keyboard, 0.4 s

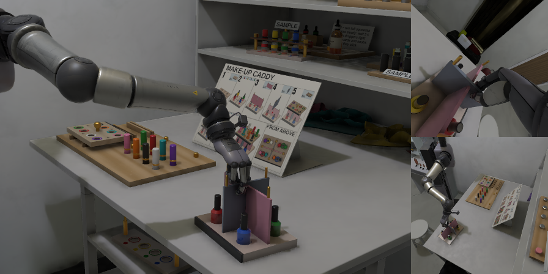R 82 449 1074, 4 100 -2, 48 -3 -88, 1, tips 13 32 104, 19 45 106, 5 45 105, -9 36 47. Base. Camera 1327, 1 30 96, 100 -2 0

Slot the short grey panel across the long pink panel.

> d1 f6 x1
